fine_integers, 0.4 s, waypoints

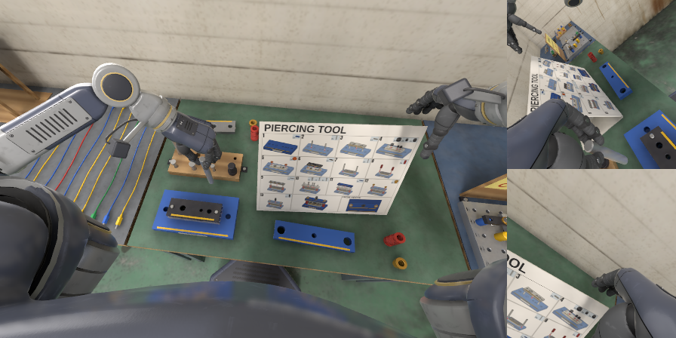R 432 -300 326, 0 0 -100, 100 0 0, 96, tips 15 -12 123, 21 106 124, 4 106 125, -13 107 122, -28 104 102. L 343 167 229, 0 0 -100, 0 100 0, 6, tips 15 -33 124, 25 -52 126, 6 -56 125, -10 -42 56, -22 -42 51. Base. Head 8 62. Camera 97 9 693, 46 7 -88, 14 -99 0
43197,-29989,32551,-22192,-22201,25,9600,1494,-1206,12305,2111,10566,12424,395,10633,12532,-1255,10669,12163,-2815,10436,10223,34348,16717,22899,14,-31383,-78,636,1452,-3258,12424,2502,-5235,12557,607,-5552,12505,-1045,-4206,5619,-2209,-4212,5104,0,0,0,1394,10807

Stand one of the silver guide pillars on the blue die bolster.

43177,-30013,32577,-22195,-22197,26,9600,1492,-1200,12307,2112,10562,12425,393,10631,12533,-1256,10666,12164,-2816,10434,10224,27678,11912,18588,-115,-31376,-70,0,1682,-4932,11876,2168,-4443,12261,544,-4756,12109,-1066,-4227,5609,-2154,-4166,5120,10,3,1,1392,10801
